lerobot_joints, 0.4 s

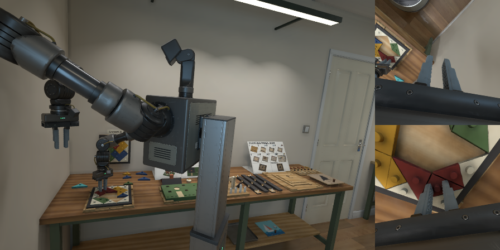R joints 70 -6 -102 33 -68 -3 141, 595 -63 838, 0 0 -100, 17 99 0, 19. L joints 135 44 -120 127 -73 27 152, 420 300 1219, 0 0 -100, 29 96 0, 19. Torso joints 862. Base. Camera -300 767 1434, 39 -91 -14, -91 -41 8
{"right_j1.pos": 69.8, "right_j2.pos": -6.2, "right_j3.pos": -102.0, "right_j4.pos": 33.5, "right_j5.pos": -67.8, "right_j6.pos": -3.3, "right_j7.pos": 141.1, "right_grip.pos": 18, "left_j1.pos": 134.8, "left_j2.pos": 43.5, "left_j3.pos": -120.1, "left_j4.pos": 127.4, "left_j5.pos": -73.2, "left_j6.pos": 26.6, "left_j7.pos": 152.2, "left_grip.pos": 18, "t1.pos": 862.3, "forward.pos": 0.0, "left.pos": 0.0, "turn_left.pos": 0.0}

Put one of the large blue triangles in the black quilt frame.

{"right_j1.pos": 71.8, "right_j2.pos": -0.9, "right_j3.pos": -98.5, "right_j4.pos": 43.3, "right_j5.pos": -71.0, "right_j6.pos": -6.8, "right_j7.pos": 145.3, "right_grip.pos": 18, "left_j1.pos": 134.8, "left_j2.pos": 43.4, "left_j3.pos": -120.0, "left_j4.pos": 127.4, "left_j5.pos": -73.2, "left_j6.pos": 26.6, "left_j7.pos": 152.3, "left_grip.pos": 18, "t1.pos": 862.2, "forward.pos": -0.1, "left.pos": 0.0, "turn_left.pos": 0.0}
